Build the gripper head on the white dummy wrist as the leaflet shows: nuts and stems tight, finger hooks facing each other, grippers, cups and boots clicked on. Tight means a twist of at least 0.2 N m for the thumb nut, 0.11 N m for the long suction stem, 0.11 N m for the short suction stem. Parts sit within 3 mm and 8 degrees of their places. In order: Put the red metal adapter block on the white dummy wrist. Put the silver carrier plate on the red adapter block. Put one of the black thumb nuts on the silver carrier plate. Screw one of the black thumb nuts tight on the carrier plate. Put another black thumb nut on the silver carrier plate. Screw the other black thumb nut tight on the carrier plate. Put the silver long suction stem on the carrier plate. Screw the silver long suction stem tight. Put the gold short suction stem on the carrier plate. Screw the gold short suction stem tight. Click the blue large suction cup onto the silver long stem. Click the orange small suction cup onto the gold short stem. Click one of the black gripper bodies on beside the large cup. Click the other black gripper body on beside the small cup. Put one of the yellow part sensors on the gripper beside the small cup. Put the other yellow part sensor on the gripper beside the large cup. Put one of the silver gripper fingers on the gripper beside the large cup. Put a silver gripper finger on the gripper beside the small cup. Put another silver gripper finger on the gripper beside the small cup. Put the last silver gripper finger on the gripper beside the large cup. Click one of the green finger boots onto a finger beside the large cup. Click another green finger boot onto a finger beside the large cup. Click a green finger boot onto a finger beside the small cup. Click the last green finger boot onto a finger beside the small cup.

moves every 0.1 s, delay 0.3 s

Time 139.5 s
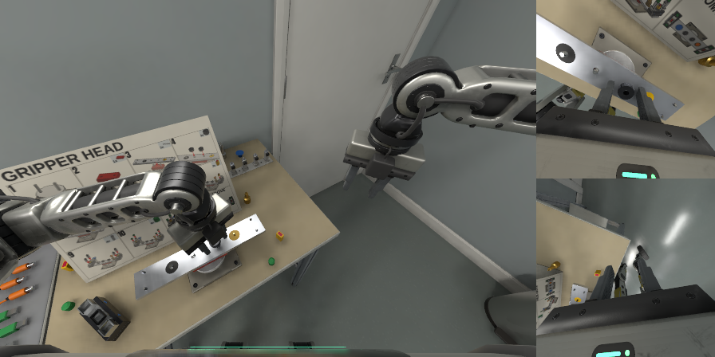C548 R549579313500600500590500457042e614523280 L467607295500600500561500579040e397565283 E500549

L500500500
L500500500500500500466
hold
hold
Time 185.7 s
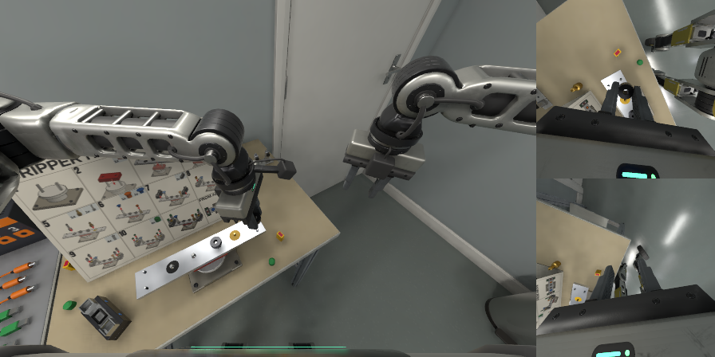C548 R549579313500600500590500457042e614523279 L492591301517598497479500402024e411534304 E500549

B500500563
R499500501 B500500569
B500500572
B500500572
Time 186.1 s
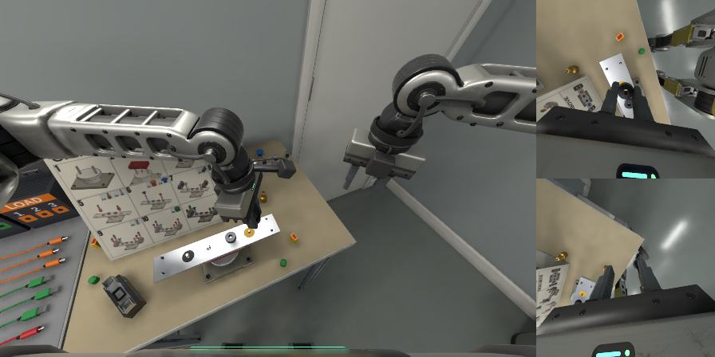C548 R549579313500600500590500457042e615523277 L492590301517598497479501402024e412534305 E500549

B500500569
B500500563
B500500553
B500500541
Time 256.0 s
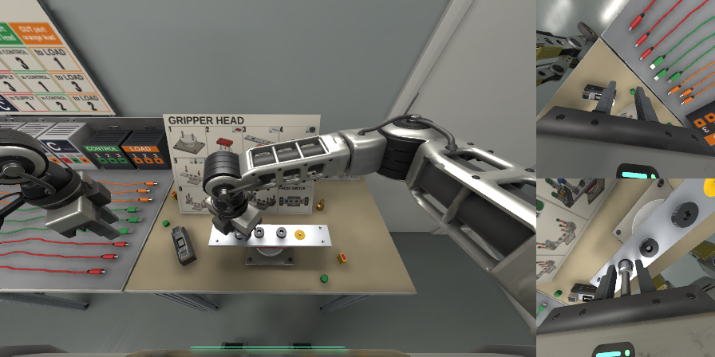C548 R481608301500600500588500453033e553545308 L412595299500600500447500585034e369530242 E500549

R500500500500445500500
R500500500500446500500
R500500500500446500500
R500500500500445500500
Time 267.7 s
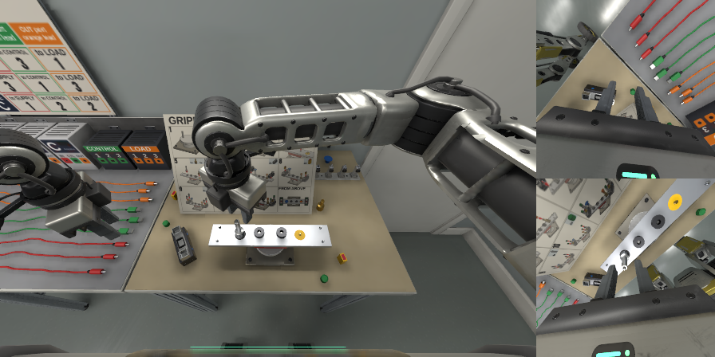C548 R485585303500600501583500445031e556534310 L412595299500600500447500585034e369530242 E500549

R534498517502471499500
R533500517502471499500
R532501516502471500500
R531501515502471500500
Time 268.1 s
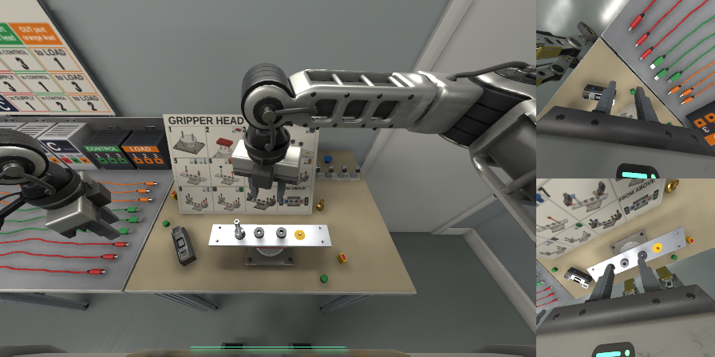C548 R501580311500600504599500484043e571529308 L412595299500600500447500585034e369530242 E500549

R530500515502471500500
R529500515502471501500
R529500515502471501500
R529500515502471501500
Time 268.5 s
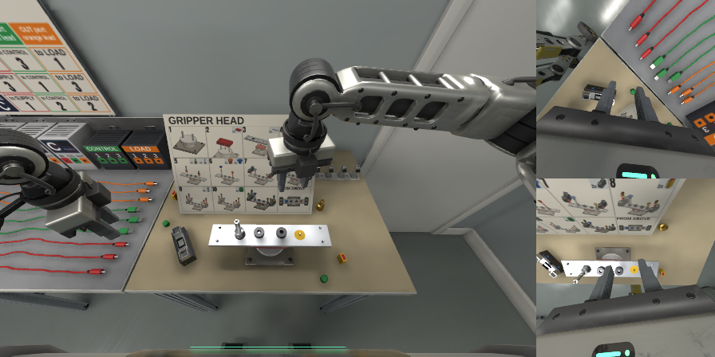C548 R515580317498600507596500527043e585530303 L412595299500600500447500585034e369530242 E500549

R529501515502471501500
R529504514502471501500
R527512513501471502500
R524520512501471502500
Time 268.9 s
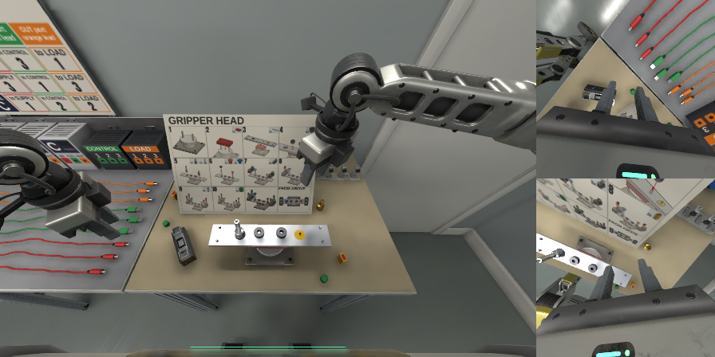C548 R528580324493599508576500565043e598530296 L412595299500600500447500585034e369530242 E500549

R518529509501471502500
R512535505501471502500
R506540502501472502500
R502541501501475502500e499512499
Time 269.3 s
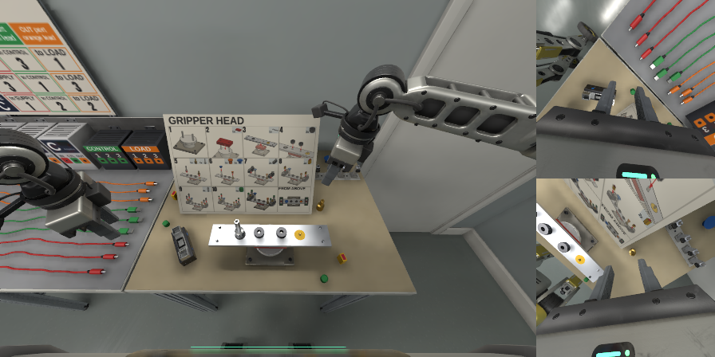C548 R539586329487599505541501591043e606534288 L412595299500600500447500585034e369530242 E500549

R500536500501480501500e496511501
R500526500501486501500
R500514499500493501500
R500504499500498500500
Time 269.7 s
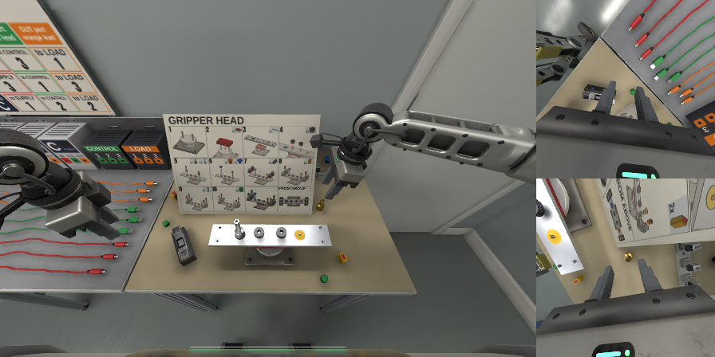C548 R541603330483599500503500600043e607540286 L412595299500600500447500585034e369530242 E500549

R500500500
hold
hold
hold
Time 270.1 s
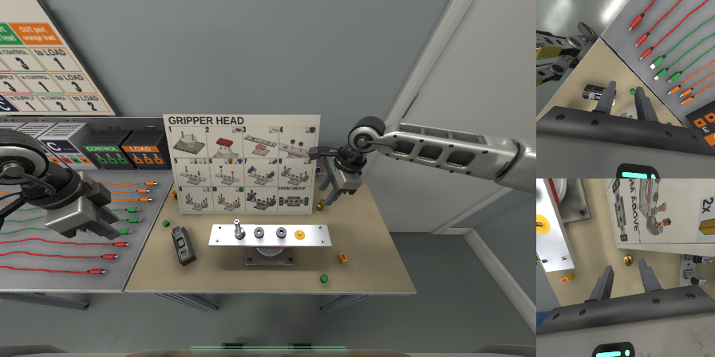C548 R541609330483598499494500600043e607543286 L412595299500600500447500585034e369530242 E500549

hold
R501511502
R502524504
R501531503
R500531501
R500526500
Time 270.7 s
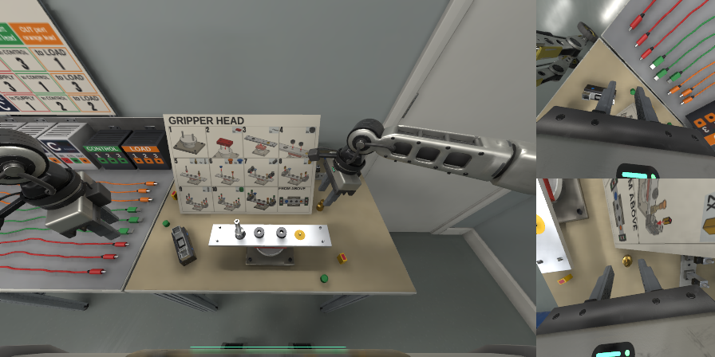C548 R542612331483599499494500600043e606543287 L412595299500600500447500585034e369530242 E500549

R500519500
R500510500
hold
hold
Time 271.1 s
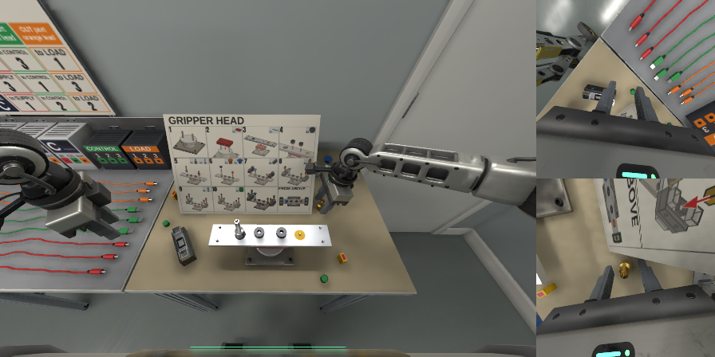C548 R542624331483598499494500600043e604549287 L412595299500600500447500585034e369530242 E500549

R500500500500500500460
R500500500500500500460
R500500500500500500461
hold
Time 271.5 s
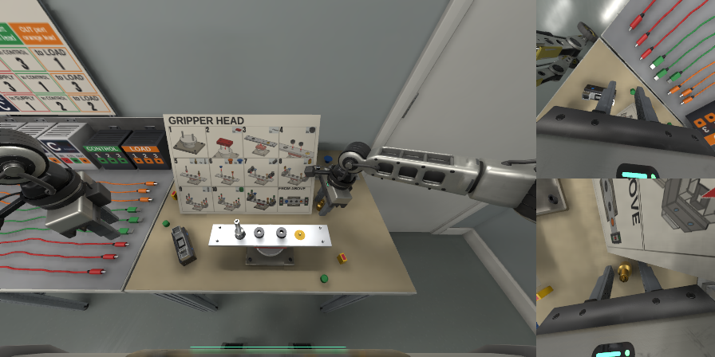C548 R542626331483598499494500600043e604550287 L412595299500600500447500585034e369530242 E500549

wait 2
R500487500
R500473500
R500461500
R500454499
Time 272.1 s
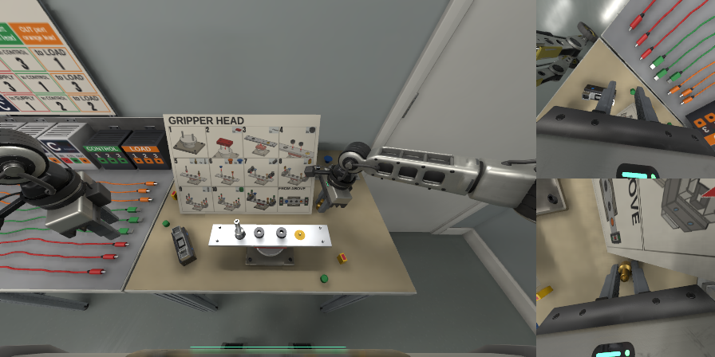C548 R542626331483599499494500600021e604550287 L412595299500600500447500585034e369530242 E500549

R496452495
R492457489e504480501
R484471476
R476485465
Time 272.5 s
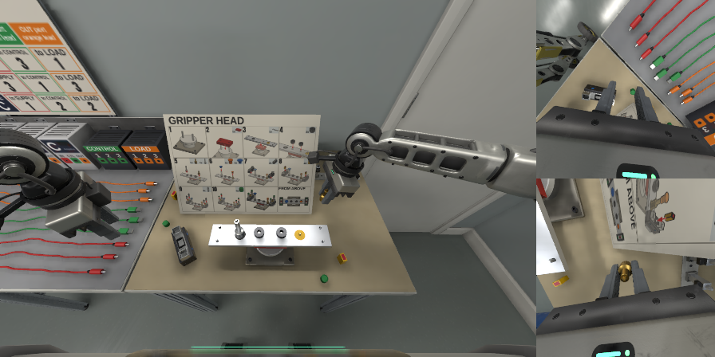C548 R542610331483599499494500600021e606544286 L412595299500600500447500585034e369530242 E500549

R472495460
R472499460
R473501461
R476503464
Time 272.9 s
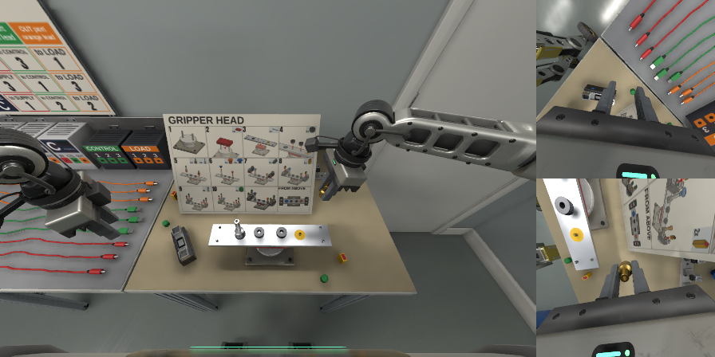C548 R535597321483599499494500600021e607538287 L412595299500600500447500585034e369530242 E500549

R483508474
R490511485
R495508493 L500500500
R498503498
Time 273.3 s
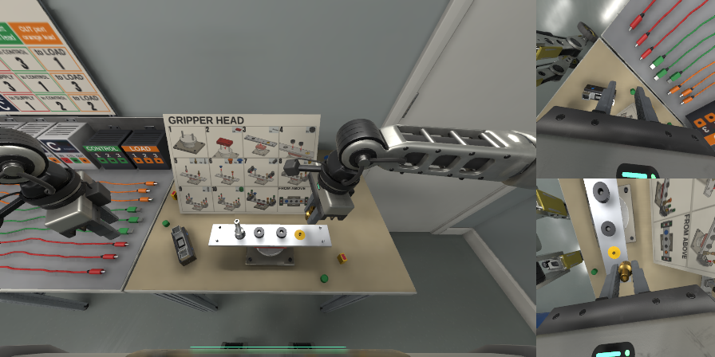C548 R523597305483599499494500600021e603540290 L412595299500600500447500585034e369530242 E500549

hold
hold
hold
hold
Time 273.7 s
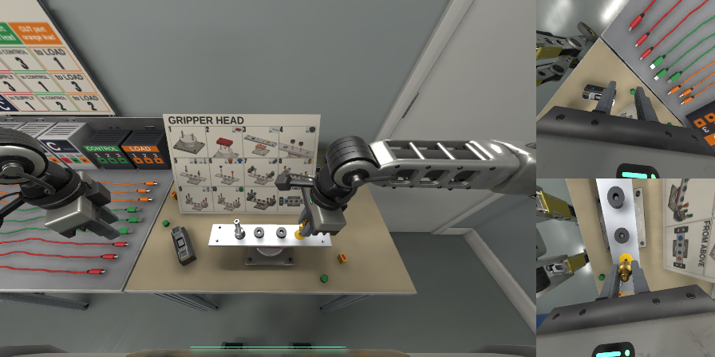C548 R520600301483599499494500600021e601543291 L412595299500600500447500585034e369530242 E500549

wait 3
R498505500
R496510499
R497511499
R499509500
R500506500
R500504500
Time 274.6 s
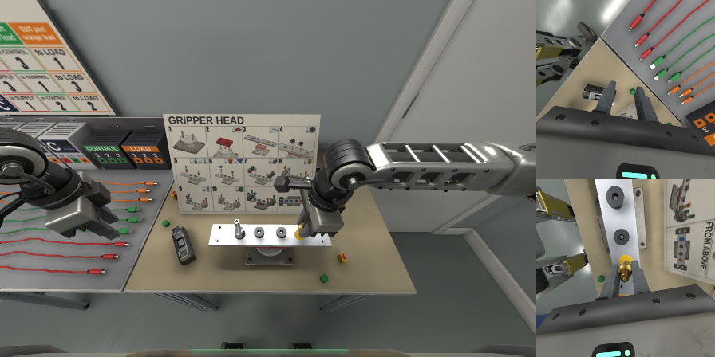C548 R520602301483599499494500600021e600544292 L412595299500600500447500585034e369530242 E500549

R500503500
R500503500
hold
hold
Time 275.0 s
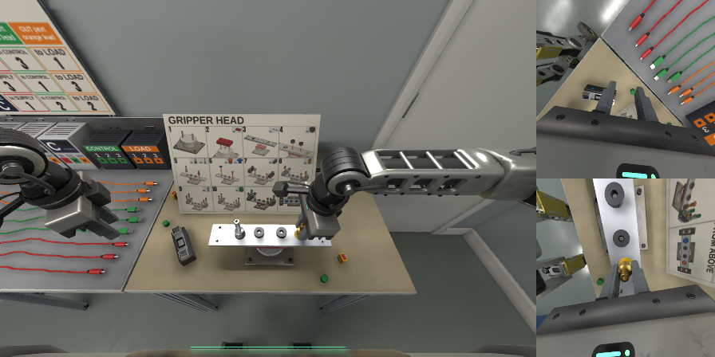C548 R519605301483598499494500600021e600546291 L412595299500600500447500585034e369530242 E500549

hold
R500501500
R500502500
hold
hold
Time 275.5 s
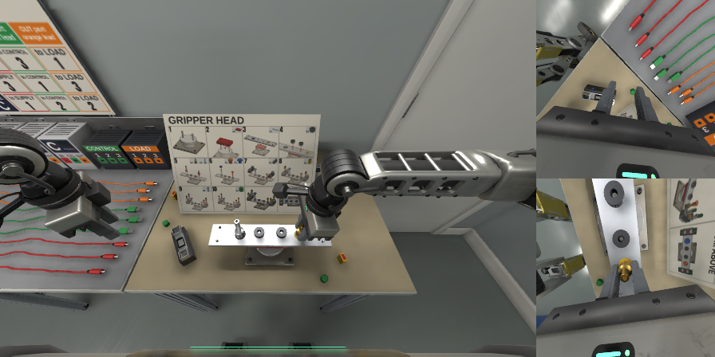C548 R519606301483598499494500600021e600546291 L412595299500600500447500585034e369530242 E500549

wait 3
R501501500500500500514
R501501500500500500512
hold
R499500500
R499500500500500495500
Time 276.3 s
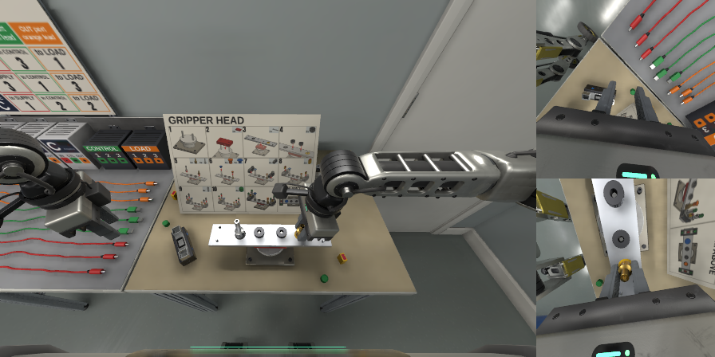C548 R519607301483598499494500600032e600546291 L412595299500600500447500585034e369530242 E500549

R500501500501500486500
R501501500502500484500
R500500501501500491500
hold
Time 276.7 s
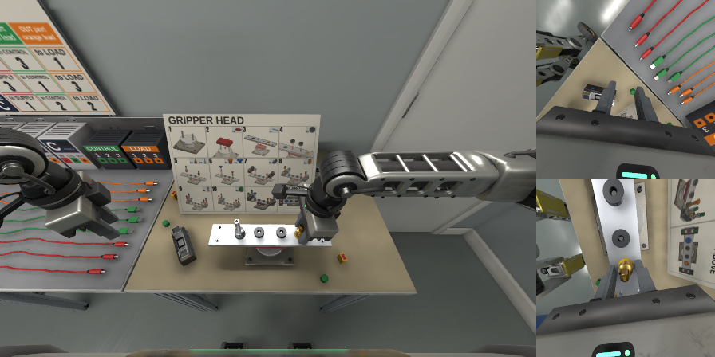C548 R519607301485599499494500600033e599546293 L412595299500600500447500585034e369530242 E500549

R501500500
hold
R500501499500489500500e499495501
R500501499500469500500
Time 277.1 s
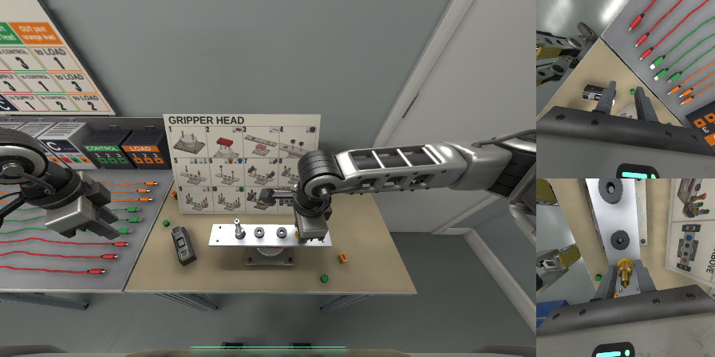C548 R519607301500600500494500600033e591545298 L412595299500600500447500585034e369530242 E500549

R500500500500455500500
R500500500500450500500
R500500500500450500500
R500499500500450500500
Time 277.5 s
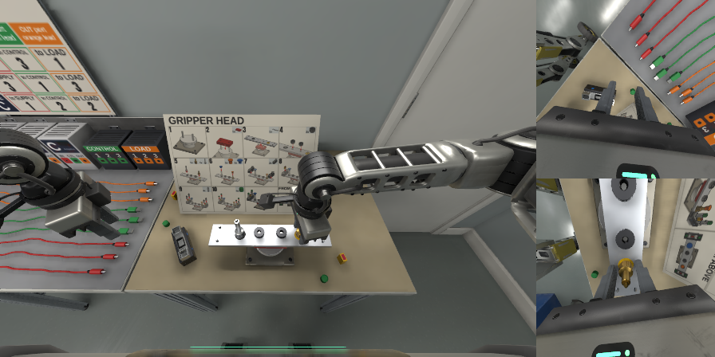C548 R520608301500600500473500596033e591544298 L412595299500600500447500585034e369530242 E500549

R500500500500450500500
R499500500500450500500
R500500500500451500500
R500500500500451500500e497488503
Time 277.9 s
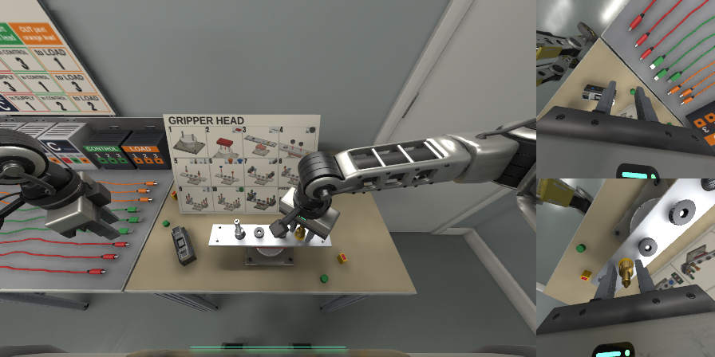C548 R520608301500600500415500552033e591541299 L412595299500600500447500585034e369530242 E500549

R500500500500450500500
R500499500500450500500
R500500500500450499500
R500500500500450499500
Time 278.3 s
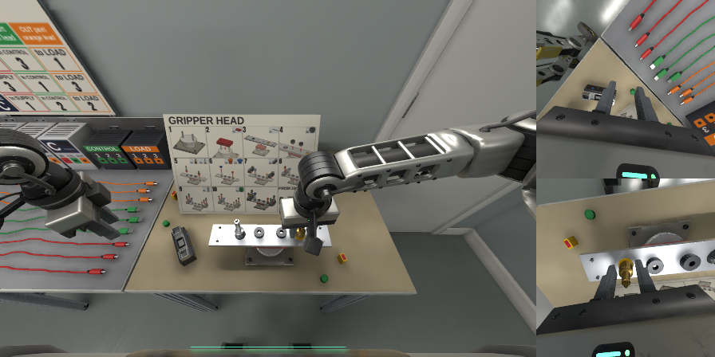C548 R520608301500600500402500481033e590537300 L412595299500600500447500585034e369530242 E500549

R500500500500462500500
R500500500500482500500
R500500500500495500500
hold
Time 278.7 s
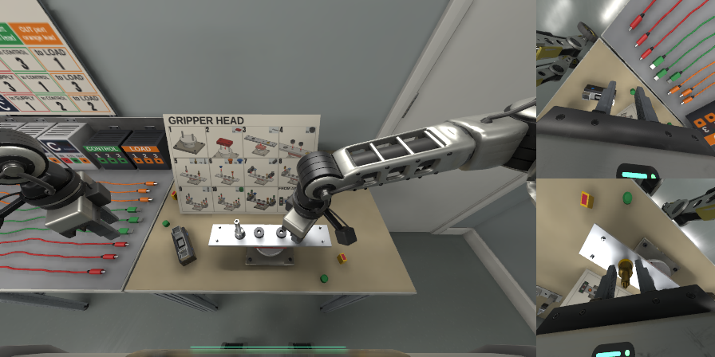C548 R520608301500600500442500419033e589534301 L412595299500600500447500585034e369530242 E500549

R500500500500501500467
hold
R501500500500500500500
R500500500
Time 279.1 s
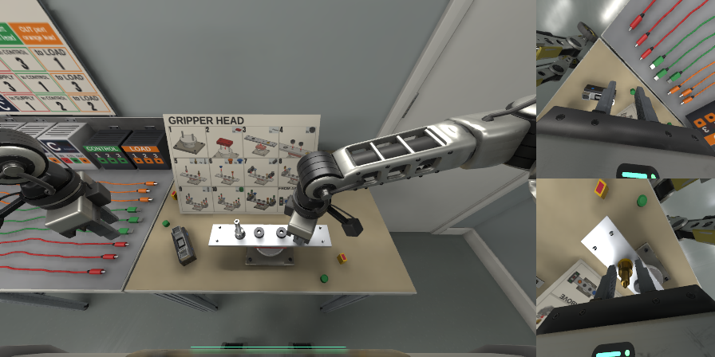C548 R519608301500600500456500410033e589533301 L412595299500600500447500585034e369530242 E500549

R500500500500512500500
R500500500500533500500
R500500500500548500500
R500500500500553500500
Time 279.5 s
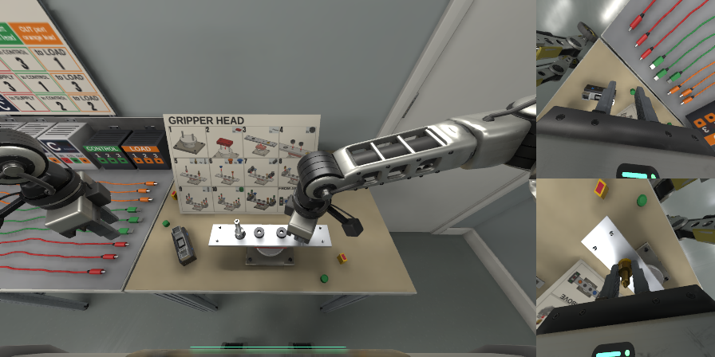C548 R520608301500600500456500410021e589533301 L412595299500600500447500585034e369530242 E500549

R500500500500554500500
R500500500500554500500
R500500500500553500500e502505498
R500500500500553500500
